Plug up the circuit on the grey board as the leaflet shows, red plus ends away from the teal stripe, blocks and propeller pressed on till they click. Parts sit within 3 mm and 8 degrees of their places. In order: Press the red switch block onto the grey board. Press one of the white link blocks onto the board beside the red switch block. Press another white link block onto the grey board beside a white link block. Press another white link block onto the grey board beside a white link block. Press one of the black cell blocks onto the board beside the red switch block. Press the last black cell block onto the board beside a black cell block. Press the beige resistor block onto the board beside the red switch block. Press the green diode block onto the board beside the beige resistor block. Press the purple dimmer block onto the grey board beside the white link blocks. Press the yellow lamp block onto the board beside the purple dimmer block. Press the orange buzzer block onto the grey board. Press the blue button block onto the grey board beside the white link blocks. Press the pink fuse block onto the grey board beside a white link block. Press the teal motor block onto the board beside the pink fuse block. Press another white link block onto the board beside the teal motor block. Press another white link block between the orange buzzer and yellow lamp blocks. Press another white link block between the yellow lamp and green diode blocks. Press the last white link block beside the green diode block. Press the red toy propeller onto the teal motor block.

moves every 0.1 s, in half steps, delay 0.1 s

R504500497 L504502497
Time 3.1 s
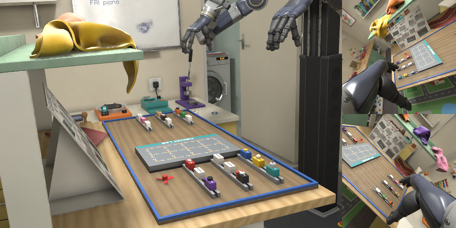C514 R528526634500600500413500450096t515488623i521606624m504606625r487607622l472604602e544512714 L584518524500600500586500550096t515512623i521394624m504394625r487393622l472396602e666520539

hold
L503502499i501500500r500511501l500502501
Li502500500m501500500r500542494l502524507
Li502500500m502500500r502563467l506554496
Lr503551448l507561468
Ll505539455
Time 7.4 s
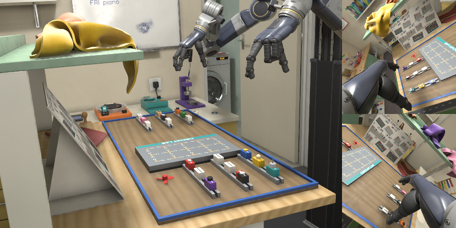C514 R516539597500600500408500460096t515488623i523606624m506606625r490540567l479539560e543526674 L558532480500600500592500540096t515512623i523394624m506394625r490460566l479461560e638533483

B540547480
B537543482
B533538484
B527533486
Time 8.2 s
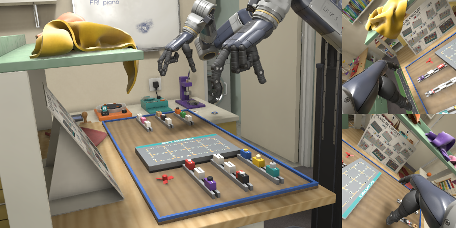C514 R503539569500600500405500469096t515488623i523606624m506606625r490540567l479539560e538526647 L535532450500600500595500531096t515512623i523394624m506394625r490460566l479461560e617533448

hold
hold
hold
hold
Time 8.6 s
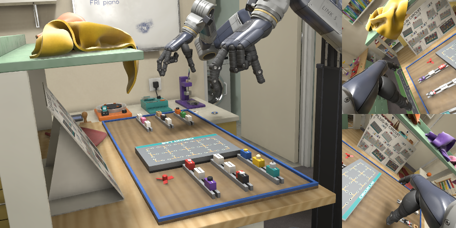C514 R503539570500600500405500469096t515488623i523606624m506606625r490540567l479539560e538526647 L535532450500600500595500531096t515512623i523394624m506394625r490460566l479461560e617533449

R501514498t500502501i500496501m500498500 L501514498t500498501i501504501m500502500
R499528502t500510501i500486501m500489500 L501526502t500490501i501514501m500511500
R489546516t500511501i501486501m500488500 L500542508t500489501i500514501m500512500
R474562532t500514501i501489500m500488500 L493558517t500486501i500511500m500512500
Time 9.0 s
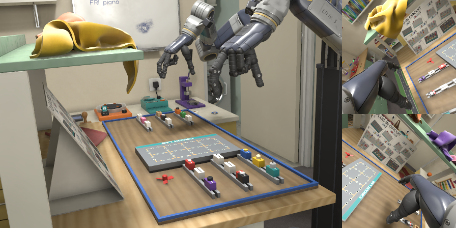C514 R503542569500600500405500469095t515491624i523600626m506603625r490540567l479539560e539528647 L535535450500600500595500531095t515509624i524400626m506397625r490460566l479461560e618535450

R449576556t500512500i500489500m500488500e560528538 L471572544t500488500i500511500m500512500
R425584574t500512500i500489500m500488500e563522541 L449582571t500488500i500511500m500512500
R413588586t500512500i500489500m500488500e555516532 L433588589t500488500i500511500m500512500
R412588590t500511500i500488500m500488500e542512520 L426590600t500489500i500512500m500512500
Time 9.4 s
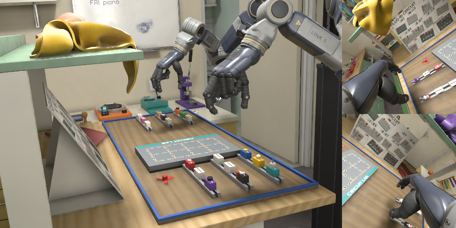C514 R490560583500600500405500469059t515509624i524582626m506584625r490540567l479539560e554535656 L527552461500600500595500531059t515491624i524418626m506416625r490460566l479461560e615545459

R415580586t500510500i500488500m500488500e523504513 L427588604t500490500i500512500m500512500
R424572576t500509500i500494500m500488500 L430584601t500491500i500506500m500512500
R447558554t500509500i500495500m500495500 L444576582t500491500i500505500m500505500
R473546530t500503500m500496500 L458568559t500497500m500504500e469506522
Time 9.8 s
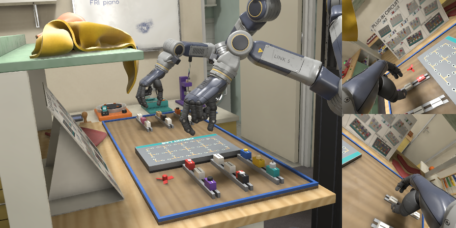C514 R474575598501600500405501469036t515520625i524570626m506571625r490540567l479539560e558536658 L513568480501600500595500531036t515480625i524430626m506429625r490460566l479461560e606548465

R490530512t500504500 L479554529t500496500
R499516502t500505499i500496499m500495499r500500499l500500499 L495542509502502501500t500495499i500504499m500505499r500500499l500500499
R502506499t500502500i500500499m500499500 L502528501t500498500i500500499m501500500r499500500
Ri500501500 L503516497
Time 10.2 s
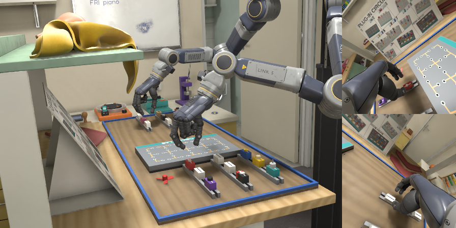C514 R470582603500600500405500469026t515526624i524567626m506567625r490540566l479539560e559537657 L507580489501600500595499531026t515474624i524433626m506433625r490460566l479461560e603550470

Li500498500m500498500
hold
L502502501r501500500
hold
hold
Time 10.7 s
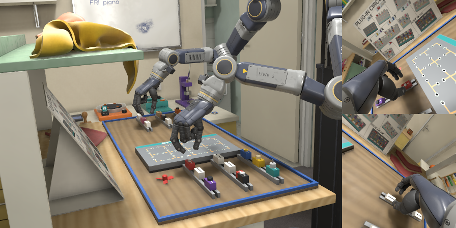C514 R470582603500600500405500469026t515526625i524568626m506567625r490540566l478539559e559537657 L507582489500600500595499530026t515474625i524432625m506432625r490460566l479461559e604551470

hold
L504502499
R504502501
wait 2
R502500499
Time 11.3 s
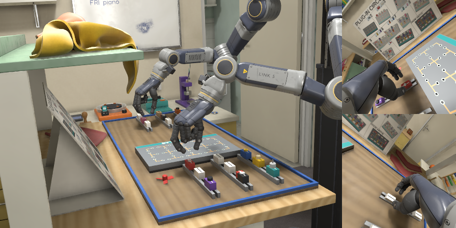C514 R470582603500600500405500469026t515526625i524568626m506567625r490540566l478539559e559538657 L507583489500600500595499530026t515474625i524432625m506432625r490460566l479461559e604551470

hold
L502508499
L501522496499498502500
L501534496
L501540496
L503536497t500494500i500503501m500504501
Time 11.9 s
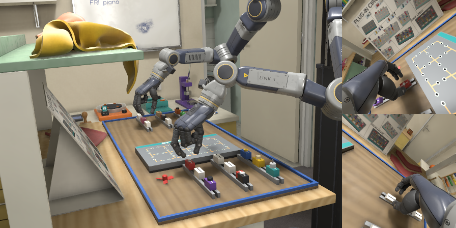C514 R470582603500600500405500469026t515526625i524568626m506567625r490540566l478539559e559538657 L507588488500600500595500531026t515474625i524432625m506432625r490460566l479461559e606552472

L502528499
L502516501t500494500i500505500m500505500
L502508501t500495500i500507500m500506500
L502504501t500495500i500506500m500506500
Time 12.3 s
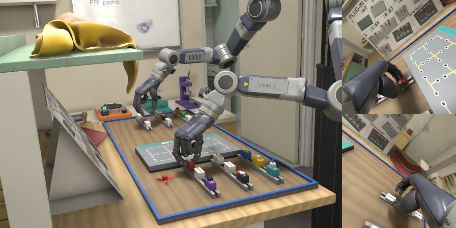C514 R470582603500600500405500469026t515526625i524568626m506567625r490540566l478539559e559538657 L507592488500600500595500531017t515468625i524436626m506437626r490460566l479461559e607553473

L502504499t500496499i499502499m500502499
Lt501487496i499504498m500505497r500500498l500499499
Lt502479492i498508496m500508495r500500497l501500497
L502494501t502478491i498510496m500510495l501500497e494492490
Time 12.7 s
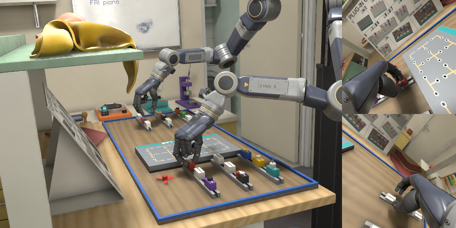C514 R470582603500600500405500469026t515526625i524568626m506567625r490540566l478539559e559538657 L507593488500600500595500531014t515467625i524438626m506438626r491460565l479461559e607553473

L502480501t502478491i498512496m499511495r500500497l501500497
L502470501500502500500t502479492r500500497
L505468504500506500500l500500498
L513476512499518502500r499500497l500500498
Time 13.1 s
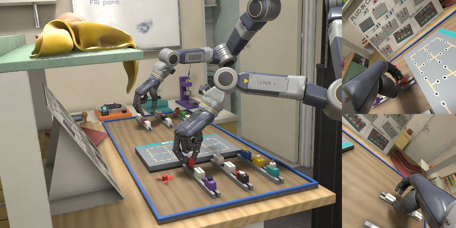C514 R470582603500600500405500469026t515526625i524568626m506567625r490540566l478539559e559538657 L507589488500600500595500531013t516466624i523438625m506438625r491460562l479461555e606552472

L525490522500538500500
L533500532500554500500r500499497l500499498e529494479
L537502538500564500500
L540502541500568500500
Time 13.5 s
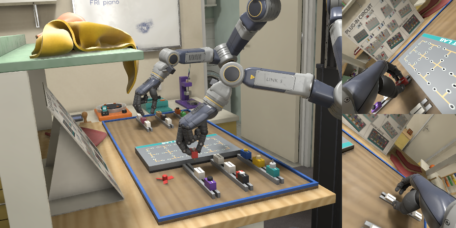C514 R470582603500600500405500469026t515526625i524568626m506567625r490540566l478539559e559538657 L511586493500600500600500505013t516466624i523438625m506439625r490460559l479460553e610552469

L542500543500570500500t501479492r499499498l500499499
L542500543500572500500
L542502543500572500500
L542502543501570498500r500498499l500499499e485470467
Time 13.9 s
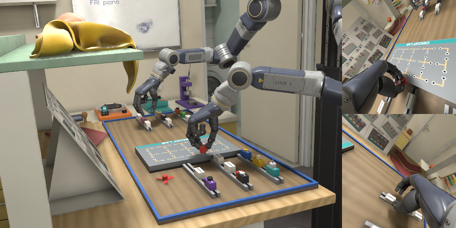C514 R470582603500600500405500469026t515526625i524568626m506567625r490540566l478539559e559538657 L520586502499600499589500455013t515466624i523438625m506438625r490459557l478459552e615548463

L542502543501570498500e477470471
L541502541501568498500e471476479
L537502538502562499500e468480487
L529502531502548501500
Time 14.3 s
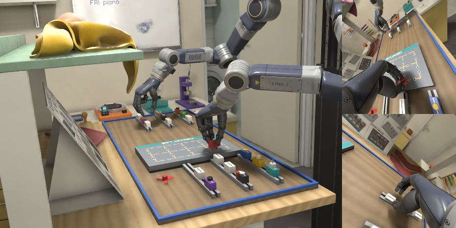C514 R470582603500600500405500469026t515526625i524568626m506567625r490540566l478539559e559538657 L529586512500600499550499413013t515466624i523438625m506438625r490457556l478458551e609542457

L518502518500530500500
L510502507500516500500
hold
hold
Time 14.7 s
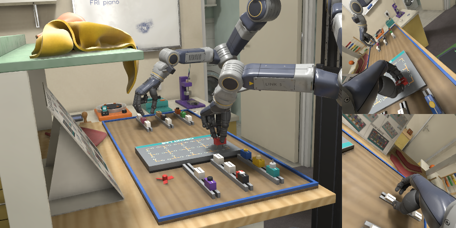C514 R470582603500600500405500469026t515526625i524568626m506567625r490540566l478539559e559538657 L532586515499600500532500405013t515466624i523438625m506438625r490457556l478458551e607541457

hold
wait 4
L502504499501502498500
L502510494505506497500
L502514492505506497500
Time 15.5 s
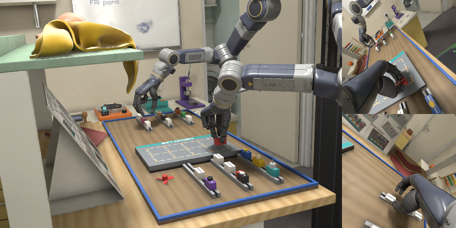C514 R470582603500600500405500469026t515526625i524568626m506567625r490540566l478539559e559538657 L533586515500600501530500405013t515466624i523438625m506438625r490457556l478458551e607541457

L503514497
L502514499
L502514501
L502514501
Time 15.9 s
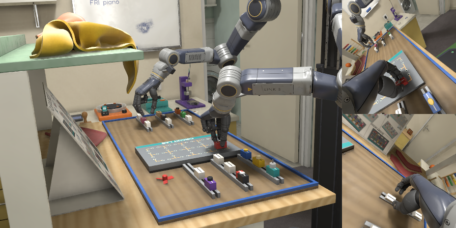C514 R470582603500600500405500469026t515526625i524568626m506567625r490540566l478539559e559538657 L532590515501600502528502404013t515466624i523438625m506438625r490457556l478458551e607542458

L502516501
L502516501
L502518499
L502520499
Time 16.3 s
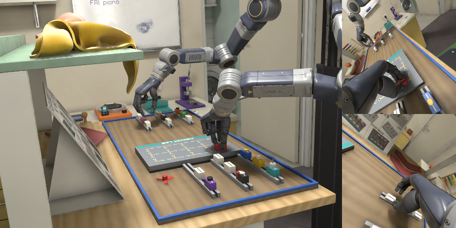C514 R470582603500600500405500469026t515526625i524568626m506567625r490540566l478539559e559538657 L532591515501600503528502404012t515466624i523439625m506439625r490457556l478458551e607543459

L502522499
hold
hold
L502500501500500500500t502483495i499508498m500508498
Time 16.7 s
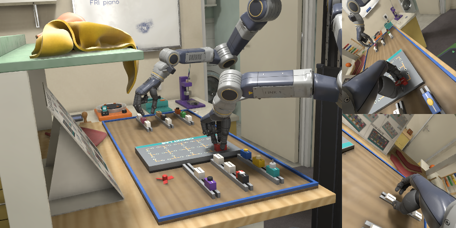C514 R470582603500600500405500469026t515526625i524568626m506567625r490540566l478539559e559538656 L532591515501600503528502404012t515466624i523439625m506439624r490457556l478458551e607543459

L502496501t501494498i500503499m500503499
L502496501t500501500i500499500m500500499
L504492501500500500500t500502500i500498500m500498500
L504480501t500502500i500497500m500497500
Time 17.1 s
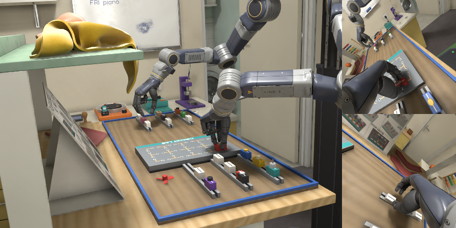C514 R470583602500600500405500469026t515526625i524568626m506567625r490540566l478539559e559538657 L532591515501600503528502404016t515469625i523438625m506438625r490457556l478458551e607543459

L502468501t500503500i500496500m500496500
L501464498500496500500t500504500i500497500r500501501l500500501
L499466496500490500500i500498500r500502504l500502504
L499480487500472500500i500499500m500499500r500501503l500501503
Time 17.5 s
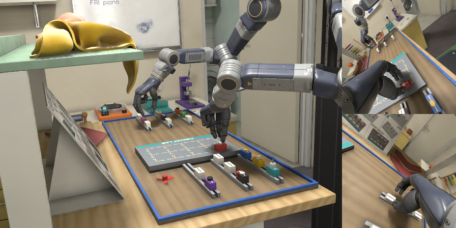C514 R470582603500600500405500469026t515526625i524568626m506567625r490540566l478539559e559538657 L532584515501600503530502405023t515472625i523434625m506434625r490457556l478458551e607541457

L500494479498454499500m500499501r500501506l500501504e538508498
L499500475498440499500
L497502472498434499500r500500502l501502504
L496502472500430500500r500500502
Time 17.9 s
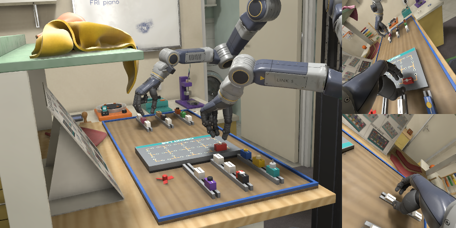C514 R470582603500600500405500469026t515526625i524568626m506567625r490540566l478539559e559538657 L531582510501600502563501422025t515473624i523433625m506433626r490459563l478460556e614543458

L496502470498430499500r500500502l501501503
L496502470498430499500
L496502472498430499500r500500502
L496502472498430499500
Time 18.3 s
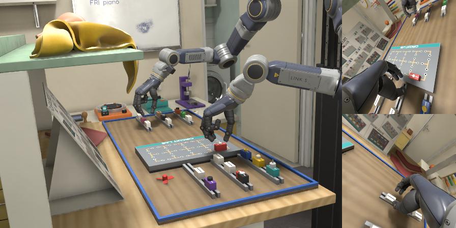C514 R470582603500600500405500469026t515526625i524568626m506567625r490540566l478539559e559538657 L530582503500600501596501471025t515473624i523433625m506433626r490459565l479461559e625552469

L496502470498430499500r500501501
L496502470496434499500
L497502474497440497500e481516536
L499504483499456498500e482508520
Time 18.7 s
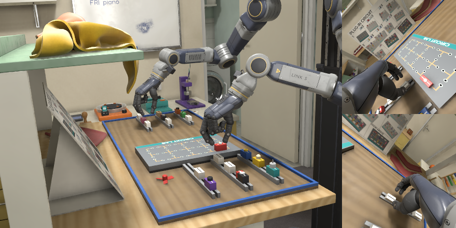C514 R470582603500600500405500469026t515526625i524568626m506567625r490540566l478539559e559538657 L528581497500600500599500514025t515473624i523433625m506433626r490460566l479461559e626558478

L501504490498476499500e489504509
L504502495500490500500e493502502
L504502499500498500500
hold
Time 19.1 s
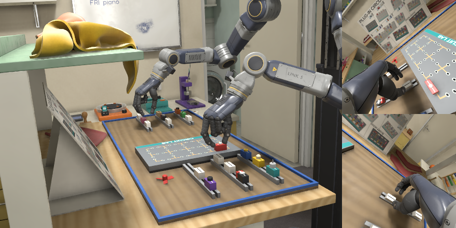C514 R470582603500600500405500469026t515526625i524568626m506567625r490540566l478539559e559538657 L528582495501600500595499531025t515473624i523433625m506433626r490460566l479461559e624559481

L502502501
hold
L502504499
L502516499
L502530499
